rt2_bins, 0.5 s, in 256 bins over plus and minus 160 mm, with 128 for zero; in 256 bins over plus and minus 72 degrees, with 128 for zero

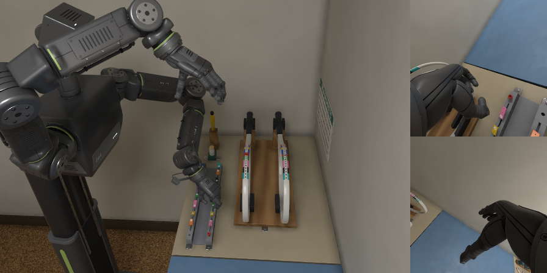R 483 -144 722, 0 0 -100, 100 0 0, 81, tips 13 -10 103, 18 89 104, 3 90 105, -11 90 102, -24 88 86. L 422 73 158, 0 1 -100, -93 37 0, 16, tips 14 -20 90, 14 -59 92, 5 -37 62, -8 -34 55, -18 -33 50. Base. Camera 683 -836 1097, -23 80 -56, 97 22 -8

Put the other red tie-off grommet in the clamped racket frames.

0 128 128 128 128 128 128 0 128 128 128 128 128 128 128 128 128 128 128 128 128 128 128 124 115 64 128 129 125 205 128 128 128 128 128 128 128 128 128 128 128 128 128 128 128 128 128 128
